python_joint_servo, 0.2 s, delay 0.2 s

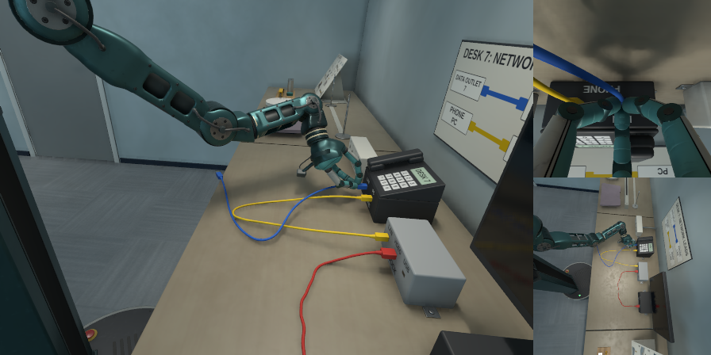R joints -1 44 57 -41 -99 -19, 694 -118 54, 62 -39 -68, 75 55 37, 1, tips 0 -11 151, 8 5 151, -6 3 151. Torso joints 593. Base. Camera 136 -651 434, 42 79 -46, 89 -45 3
arm.servo_j([-0.020, 0.760, 0.993, -0.721, -1.729, -0.334])
arm.gripper.move(0.001)
arm.move_thumb(0.000, -0.011, 0.151)
arm.move_index(0.008, 0.005, 0.151)
arm.move_middle(-0.006, 0.003, 0.151)
torso.move(0.593)
base.move(0.000, 0.000, 0.000)

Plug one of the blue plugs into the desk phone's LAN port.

arm.servo_j([-0.019, 0.758, 0.991, -0.719, -1.730, -0.335])
arm.gripper.move(0.032)
arm.move_thumb(0.000, -0.024, 0.152)
arm.move_index(0.022, 0.012, 0.152)
arm.move_middle(-0.021, 0.012, 0.152)
